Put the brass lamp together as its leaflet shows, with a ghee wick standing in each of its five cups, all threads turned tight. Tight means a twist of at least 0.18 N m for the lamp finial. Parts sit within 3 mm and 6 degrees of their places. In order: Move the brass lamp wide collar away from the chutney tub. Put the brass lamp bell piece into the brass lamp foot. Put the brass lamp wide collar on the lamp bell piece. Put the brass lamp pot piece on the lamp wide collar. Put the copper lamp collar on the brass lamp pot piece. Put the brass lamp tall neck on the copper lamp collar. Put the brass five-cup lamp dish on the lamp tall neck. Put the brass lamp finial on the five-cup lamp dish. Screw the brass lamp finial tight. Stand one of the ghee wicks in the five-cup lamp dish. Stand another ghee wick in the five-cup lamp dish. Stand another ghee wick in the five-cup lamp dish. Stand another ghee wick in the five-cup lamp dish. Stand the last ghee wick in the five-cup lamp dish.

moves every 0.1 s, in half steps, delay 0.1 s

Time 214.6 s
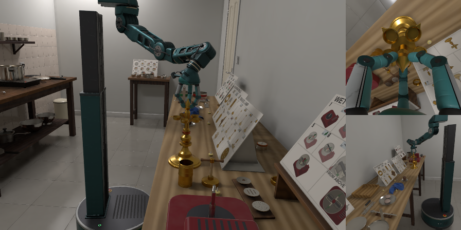C515 R521565529499600500594501535023t500479652i517510650m483510651e491510582

R496498502500492500500t500499500m499500500
R498498501500488500500t500498500i501501500m499501500
R500500500502456499500t500498500i501501500m499500499
R500502500502416499500t500497500i502501500m499500499
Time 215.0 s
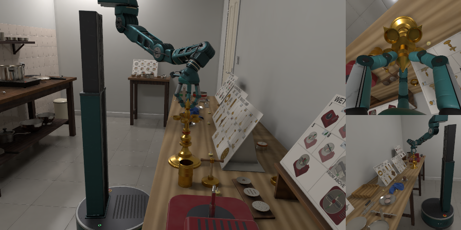C515 R521564529499600500587501550028t500477652i518511651m480511652e490514584

R500502500500396500500
R499500503497390499500t500499500
R499498503499390498500m498501500
R498500501500392500500t500499501i502501501
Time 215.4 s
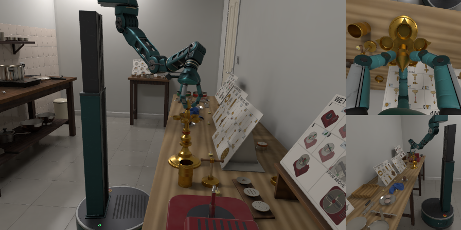C515 R521564529500600500524500597031t500475652i520511651m479512652e482530590

R497500499500392500500t500498500i503502501m498501500
R497500499500394500500
R499500498499428498500t500499500i502501501m498501501
R499500498499472498500
